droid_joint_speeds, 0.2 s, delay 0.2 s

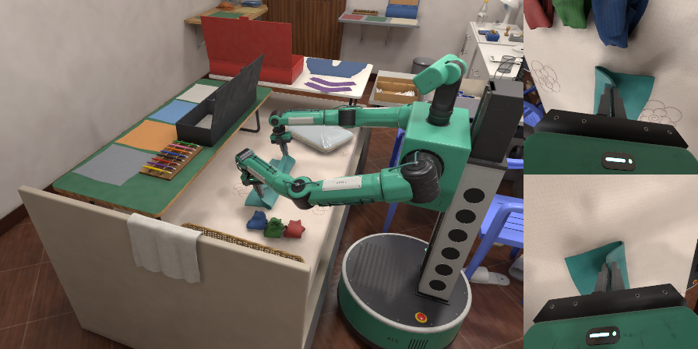R joints 69 23 -66 38 68 -100 -79, 730 -334 74, -28 -2 -96, -96 -3 28, 5. L joints 67 5 -65 41 75 -95 -54, 712 55 78, -27 -16 -95, 96 4 -28, 4. Torso joints 397. Base. Camera 160 1330 1150, 32 -75 -57, -92 -39 0

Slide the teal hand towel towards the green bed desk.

[-0.05, -0.06, 0.01, -0.11, -0.10, 0.37, -0.02, 0.95, -0.07, 0.00, 0.02, -0.09, -0.10, 0.37, -0.13, 0.97, 0.000, 0.000, 0.000, 0.00]
